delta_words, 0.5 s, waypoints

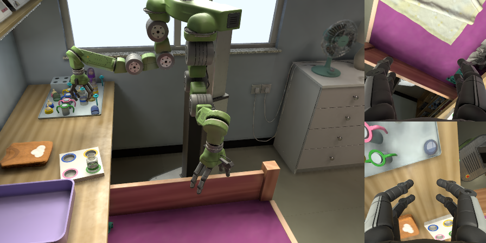R -544 814 1492, 0 100 -1, 100 0 -8, 46, tips 18 -31 147, 18 31 146, -18 31 147, -18 -31 147. L 131 783 819, 0 100 0, -78 0 -62, 126, tips 18 74 147, 18 -74 147, -18 -74 147, -18 74 147. Base. Camera 977, 2 54 84, 100 -3 0

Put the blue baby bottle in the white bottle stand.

R left 64 down 6 away 187 tipaway 0t500499500i500500500m500499500r500500500 L right 0 tipaway 0 B500500500
